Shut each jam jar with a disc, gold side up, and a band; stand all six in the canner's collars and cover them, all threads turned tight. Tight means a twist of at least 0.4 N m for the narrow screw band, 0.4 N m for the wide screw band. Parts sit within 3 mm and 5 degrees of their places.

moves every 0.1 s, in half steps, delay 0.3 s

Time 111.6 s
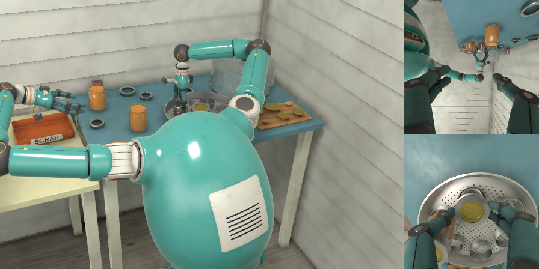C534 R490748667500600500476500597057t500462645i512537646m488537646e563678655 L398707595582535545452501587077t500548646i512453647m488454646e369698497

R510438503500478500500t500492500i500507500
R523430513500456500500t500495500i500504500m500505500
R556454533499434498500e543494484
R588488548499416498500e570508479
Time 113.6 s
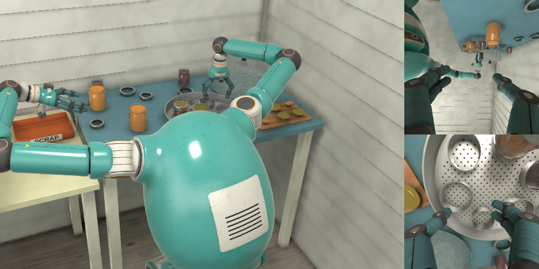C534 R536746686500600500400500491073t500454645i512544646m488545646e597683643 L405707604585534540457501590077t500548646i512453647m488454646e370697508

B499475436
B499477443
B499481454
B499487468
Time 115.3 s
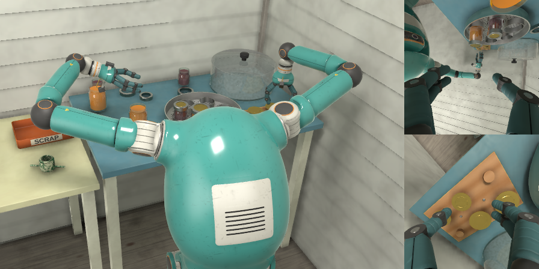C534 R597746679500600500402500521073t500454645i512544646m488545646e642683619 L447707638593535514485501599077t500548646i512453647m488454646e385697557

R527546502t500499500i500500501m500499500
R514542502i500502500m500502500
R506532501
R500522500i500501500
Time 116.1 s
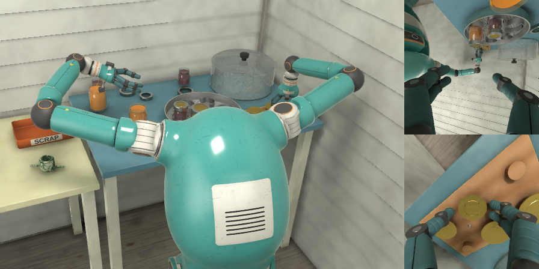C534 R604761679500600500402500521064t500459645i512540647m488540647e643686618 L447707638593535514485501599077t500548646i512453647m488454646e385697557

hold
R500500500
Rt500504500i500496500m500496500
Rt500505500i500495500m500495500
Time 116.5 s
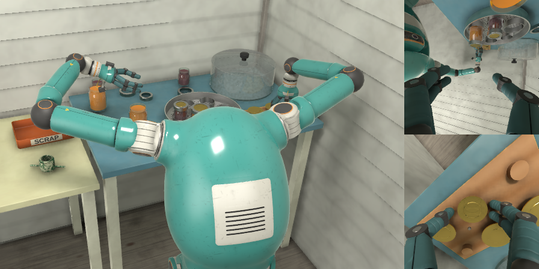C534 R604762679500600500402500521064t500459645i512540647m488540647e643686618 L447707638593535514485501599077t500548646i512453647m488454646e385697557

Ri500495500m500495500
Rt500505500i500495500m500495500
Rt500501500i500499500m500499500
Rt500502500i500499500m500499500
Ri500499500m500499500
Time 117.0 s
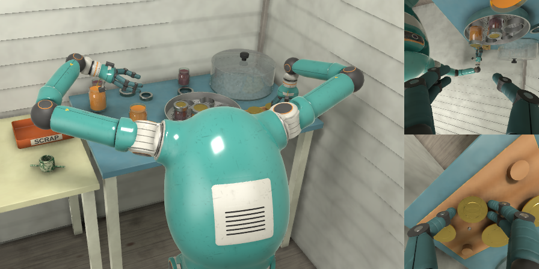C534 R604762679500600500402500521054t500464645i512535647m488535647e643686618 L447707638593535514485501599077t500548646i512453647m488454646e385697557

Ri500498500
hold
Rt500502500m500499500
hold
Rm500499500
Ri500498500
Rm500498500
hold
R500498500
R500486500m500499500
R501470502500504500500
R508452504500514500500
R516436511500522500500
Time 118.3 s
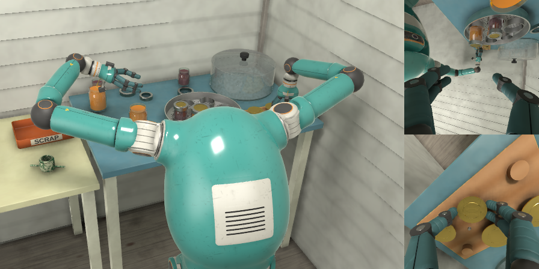C534 R604762679500600500402500521050t500466645i512533647m488533647e643686618 L447707638593535514485501599077t500548646i512453647m488454646e385697557

R526420520500528500500
R535412526500530500500
R540410529500532500500
R542414531500532500500
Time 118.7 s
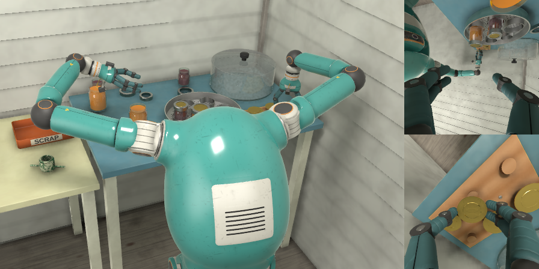C534 R607750681500600500405500532050t500466645i512533647m488533647e644684616 L447707638593535514485501599077t500548646i512453647m488454646e385697557

R535426526500532500500e486482511
R529442521499530498500
R522456516499522498500
R514472512500514500500
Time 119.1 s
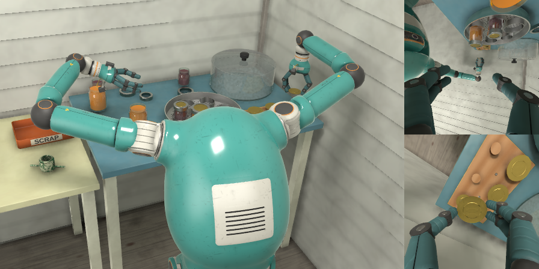C534 R615731687499600500416499554050t500466645i512533647m488533647e642681618 L447707638593535514485501599077t500548646i512453647m488454646e385697557

R506486505500508500500
R501496502
hold
hold
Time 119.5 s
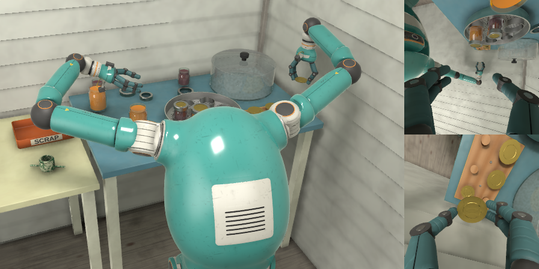C534 R620722690499600500425499566050t500466645i512533647m488533647e639680620 L447707638593535514485501599077t500548646i512453647m488454646e385697557

B501499503
B504497511
B508494523
B512491536
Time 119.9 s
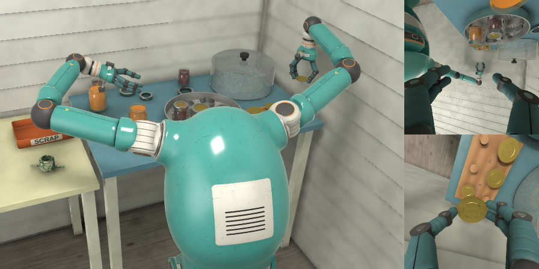C534 R619722691500600500425500567050t500466645i512533647m488533647e639679621 L447707638593535514485501599077t500548646i512453647m488454646e385697556

B515489547
B519486556
B522484563
B523483569
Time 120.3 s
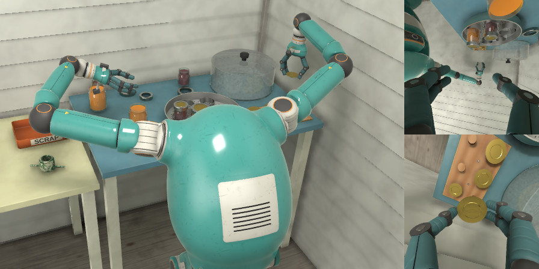C534 R605722705500600500419500558050t500466645i512533647m488533647e632680637 L439707635591535523475501597077t500548646i512453647m488454646e386697547

B525483573
B526482575
B525482575
B524483573
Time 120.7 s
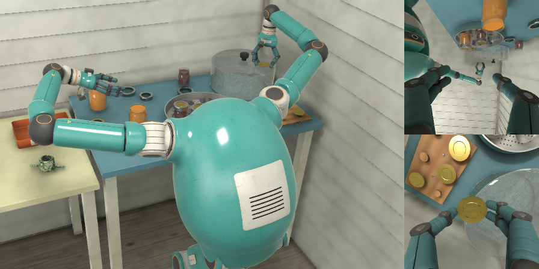C534 R573722729500600500408500540050t500466645i512533647m488533647e613680669 L425707627584535542455501589077t500548646i512453647m488454646e391697530

B523484569
B521485562
B519487554
B515489544
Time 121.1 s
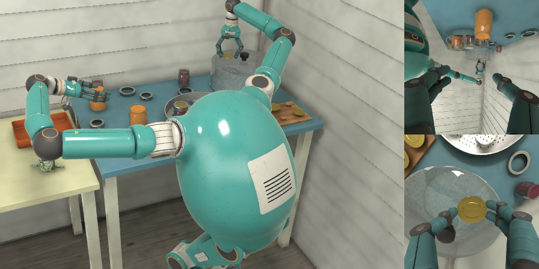C534 R534722748500600499402500519050t500466645i512533647m488533647e586679698 L412707614573535560436501577077t500548646i512453647m488454646e401697512

B511492534
B507494522
B503497510
hold
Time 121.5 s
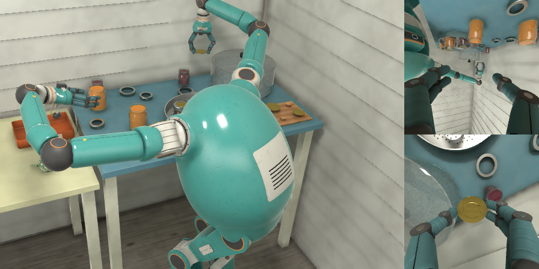C534 R506722754500600499400500505050t500466645i512533647m488533647e566679712 L405707605563535569426501567077t500548646i512453647m488454646e409697502

hold
hold
hold
hold
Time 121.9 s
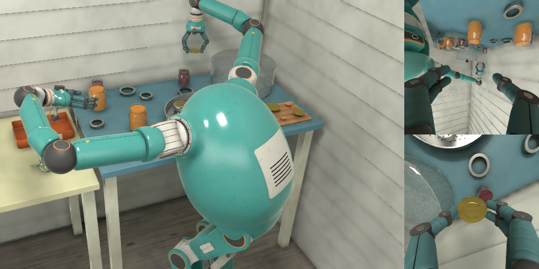C534 R503722755500600500400500503050t500466645i512533647m488533647e564679714 L405707604562535570425501566077t500548646i512453647m488454646e410697501

hold
hold
R491512502
R481526505
R471542508
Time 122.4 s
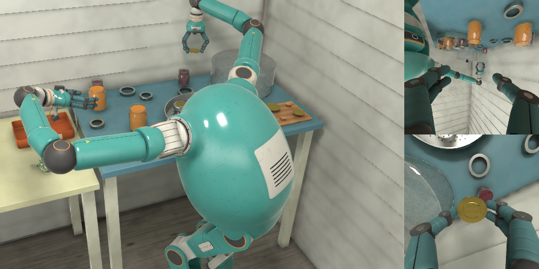C534 R503722755500600500400500503050t500466645i512533647m488533647e564680714 L405707604562535570425501566077t500548646i512453647m488454646e410697501

R465554510
R461566508
R462570509
R475562507
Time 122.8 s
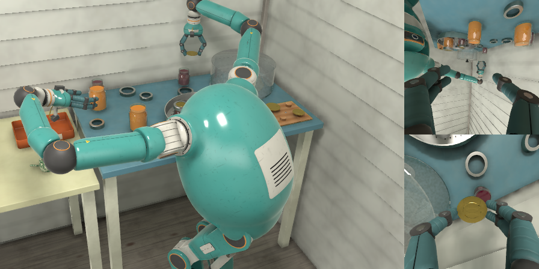C534 R499729756500600499400500503050t500466645i512533647m488533647e559681715 L405707604562535570425501566077t500548646i512453647m488454646e410697501

R487548503
R496532501
R499524498
R499516498
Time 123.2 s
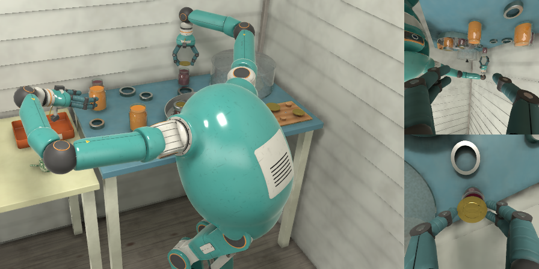C534 R492743758500600499400500503050t500466645i512533647m488533647e554685717 L405707604562535570425501566077t500548646i512453647m488454646e410697501

R500510500
hold
R500502500
hold
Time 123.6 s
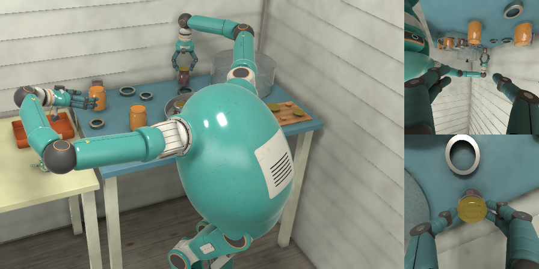C534 R492748758500600500400500503050t500466645i512533647m488533647e554686717 L405707604562535570425501566077t500548646i512453647m488454646e410697501

hold
Rt500501500i500499500
R501500502t500499500i500499500m500499500
R501498502t500498500i500502500m500502500
R500496500t500497500i500503500m500503500
R500482500t500496500i500505500m500505500
R498468497t500492500i500509500m500509500e498486497
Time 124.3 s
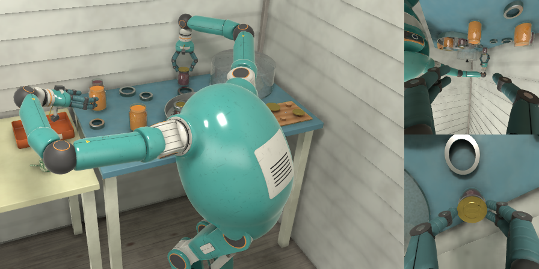C534 R492748758500600500400500503051t500465645i512533647m488533647e554686717 L405707604562535570425501566077t500548646i512453647m488454646e410697501

R483462485t500491500i500510500m500510500e494484495
R466464469502498499500t500493500e480484497
R445486449502492499500
R429512434500482500500i500501500
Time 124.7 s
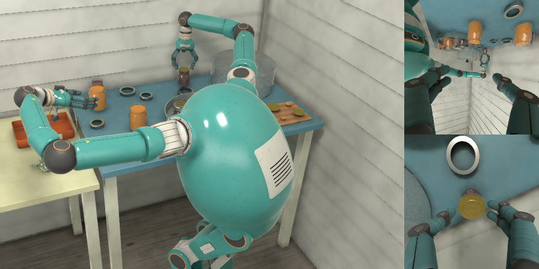C534 R491743757500600500400500503063t500459645i512540647m488540647e554684717 L405707604562535570425501566077t500548646i512453647m488454646e410697501

R421530427500454500500
R421538427500430500500
R422538429500416500500e443512498
R427538432500410500500e441508495
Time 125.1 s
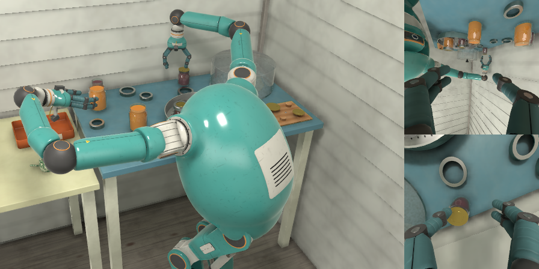C534 R478742745500600500400500491074t500454645i512545647m488545647e545684717 L405707604562535570425501566077t500548646i512453647m488454646e410697501

R436532443500410500500
R450526455500414500500
R464518467498432501500
R476512478498456501500
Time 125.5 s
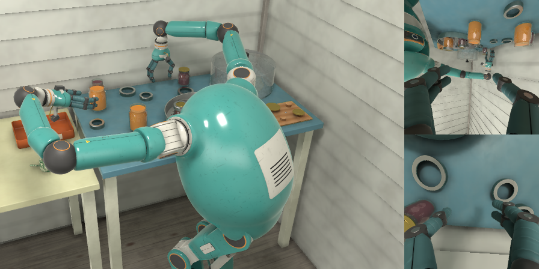C534 R461750730500600500426501433074t500454645i512545647m488545647e533687716 L405707604562535570425501566077t500548646i512453647m488454646e410697501

R489506489500478500500
hold
hold
hold
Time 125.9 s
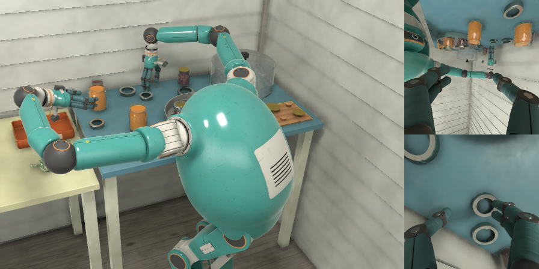C534 R454754724500600500462500408074t500454645i512545647m488545647e527689716 L405707604562535570425501566077t500548646i512453647m488454646e410697501

hold
R488508491
R477518480
R474532477e474508495
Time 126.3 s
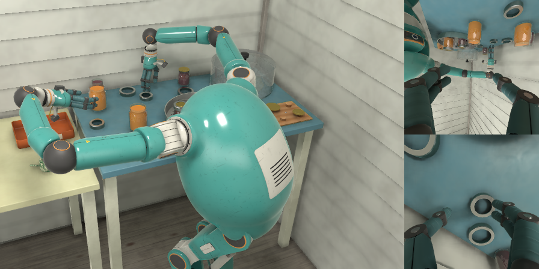C534 R454754723500600500463500407074t500454645i512545647m488545647e528689716 L405707604562535570425501566077t500548646i512453647m488454646e410697501

R478540479e478510494
R487536487
R496528495
R500520500
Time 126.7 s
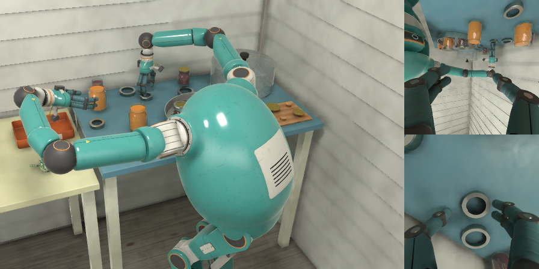C534 R449760719500600500463500407074t500454645i512545647m488545647e522691715 L405707604562535570425501566077t500548646i512453647m488454646e410697501

R500514500
hold
hold
hold
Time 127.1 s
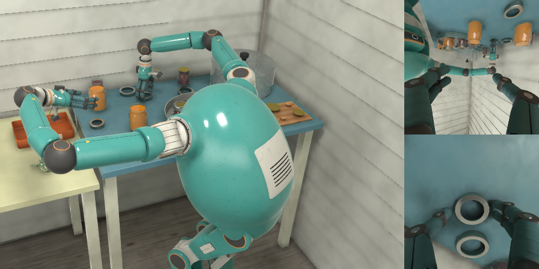C534 R448765718500600500463500407074t500454645i512545647m488545647e521693715 L405707604562535570425501566077t500548646i512453647m488454646e410697501

Rt500509500i500492500m500492500
Rt500512500i500489500m500488500
Rt500512500i500489500m500488500
Rt500502500i500498500m500498500
Rt500506499i500496499m500497499
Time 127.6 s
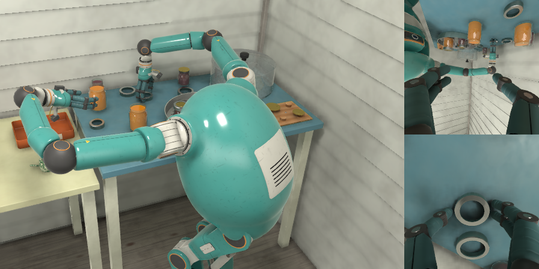C534 R448765718500600500463500407061t500461645i512539647m488539647e522693715 L405707604562535570425501566077t500548646i512453647m488454646e410697501

Rt500511498i500493499m500493499
Rt500513497i500491498m500491498
Rt500515497i500489498m500489498
Ri500488498
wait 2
R500486500
R503470500
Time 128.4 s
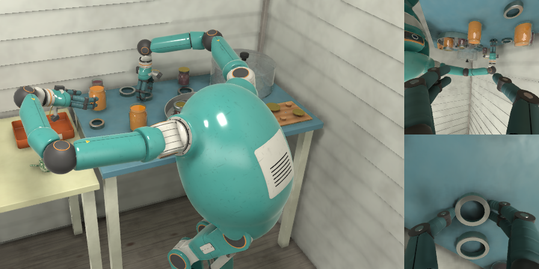C534 R448765718500600500463500407056t500464645i512537647m488537646e522693715 L405707604562535570425501566077t500548646i512453647m488454646e410697501

R513452510500498500500
R526442523
R543440543500496500500
R561442556500496500500e559470508
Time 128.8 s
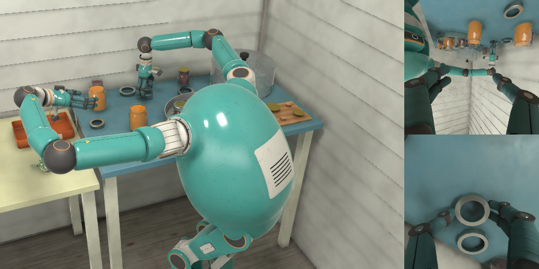C534 R449759719500600500463500407056t500464645i512537647m488537646e523691715 L405707604562535570425501566077t500548646i512453647m488454646e410697501

R571446566500496500500
R577454570500496500500
R575460571500496500500
R573464568500496500500
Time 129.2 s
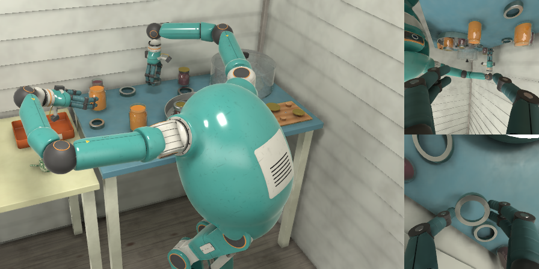C534 R462746731500600500466500406056t500464645i512537647m488537646e535685716 L405707604562534570425501566077t500548646i512453647m488454646e410697501

R561470556499494498500
R548474546
R533480533502496499500
R524488522
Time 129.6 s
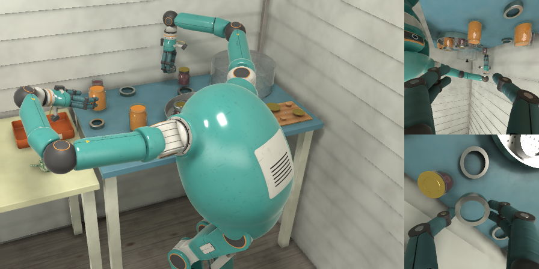C534 R478738745500600499470499405056t500464645i512537647m488537646e547684717 L405707604562535570425501566077t500548646i512453647m488454646e410697501

R511494511
R504498505
hold
hold
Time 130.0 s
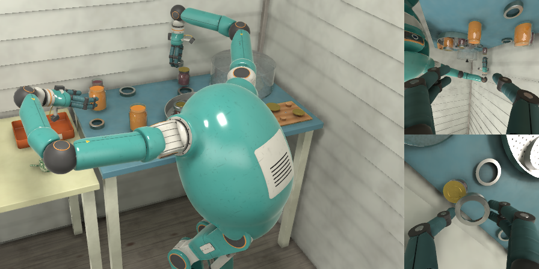C534 R483735750500600500471500404056t500464645i512537647m488537646e550684717 L405707604562535570425501566077t500548646i512453647m488454646e410697501

R509506508500504500500
R520512520500506500500e512498499
R530522532500510500500e519502498
R533530536500512500500e514508502
R525538526500508500500e514512502
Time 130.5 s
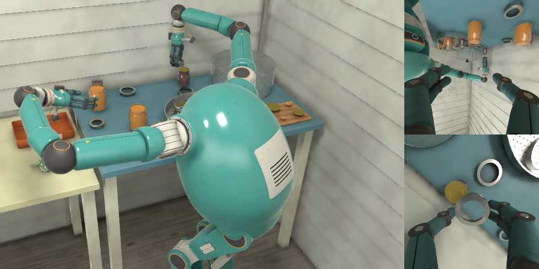C534 R485736752500600500470500405056t500464645i512537647m488537646e551684717 L405707604562535570425501566077t500548646i512453647m488454646e410697501

R513538513e508508501
R504532505500502500500e506510501
R500522500e503506500
R500516500
